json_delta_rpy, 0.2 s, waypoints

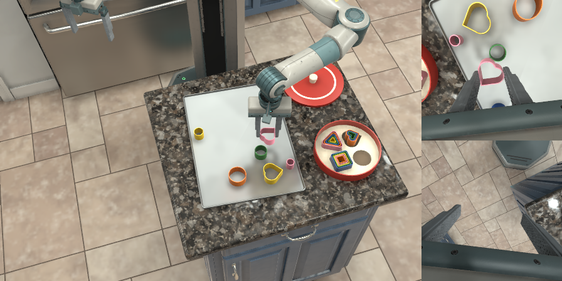R 469 -229 236, 0 0 -100, 0 100 0, 128. L 595 434 91, 1 0 -100, 29 -96 1, 49. Base. Camera 1483 633 1481, -49 -22 -84, -33 94 -6

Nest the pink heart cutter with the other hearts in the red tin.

{"right": {"position": {"x": 0.2, "y": -0.1, "z": -0.2}}, "left": {"position": {"x": -27.3, "y": 62.7, "z": -0.2}, "rotation": {"roll": 0.2, "pitch": 0.5, "yaw": -6.0}, "grip": 0.34}}
